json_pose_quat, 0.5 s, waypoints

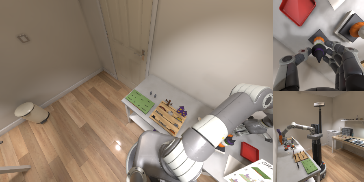R 398 -582 147, 0 0 -100, -32 95 0, 47, tips 0 -34 175, 30 28 177, 0 36 179, -30 27 177. Base. Camera 10 174 961, 56 14 -81, 25 -97 0
{"arm": {"position": [0.398, -0.582, 0.147], "rotation": [0.001, -0.162, 0.987, -0.002], "gripper": 0.047, "thumb": [0.000, -0.034, 0.175], "index": [0.030, 0.028, 0.177], "middle": [0.000, 0.036, 0.179], "ring": [-0.030, 0.027, 0.177]}, "base": [0.000, 0.000, 0.000]}

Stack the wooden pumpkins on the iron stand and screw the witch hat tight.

{"arm": {"position": [0.397, -0.580, 0.148], "rotation": [0.001, -0.371, 0.929, -0.002], "gripper": 0.061, "thumb": [0.000, -0.043, 0.176], "index": [0.030, 0.039, 0.178], "middle": [0.000, 0.041, 0.179], "ring": [-0.030, 0.039, 0.178]}}
